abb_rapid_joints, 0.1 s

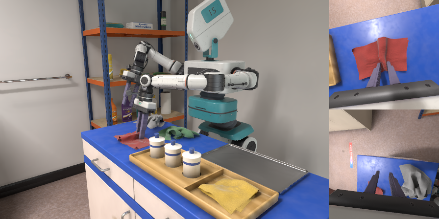R joints 135 43 -124 113 -80 70 -24, 490 -209 126, 34 -2 -94, -94 6 -34, 35. L joints 93 11 -93 76 -97 83 62, 556 14 17, 21 -2 -98, -6 -100 0, 22. Torso joints 219. Base. Camera 1115 934 404, -59 -77 -24, -79 61 -1
T_ROB_R: MoveAbsJ [135.0,43.4,-124.1,112.8,-79.6,69.7,-24.3], vmax, fine, tool0;
T_ROB_R: g_MoveTo 35.1;
T_ROB_L: MoveAbsJ [93.4,11.0,-92.8,76.0,-96.6,82.9,62.0], vmax, fine, tool0;
T_ROB_L: g_MoveTo 22.2;
Set_torso [218.5];
Set_base [0.0,0.0,0.0];

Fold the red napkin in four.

T_ROB_R: MoveAbsJ [135.0,43.4,-124.1,112.8,-79.7,69.6,-24.3], vmax, fine, tool0;
T_ROB_L: MoveAbsJ [93.6,10.9,-92.7,75.9,-96.5,83.1,61.9], vmax, fine, tool0;
T_ROB_L: g_MoveTo 44.3;
Set_base [0.1,0.0,0.0];
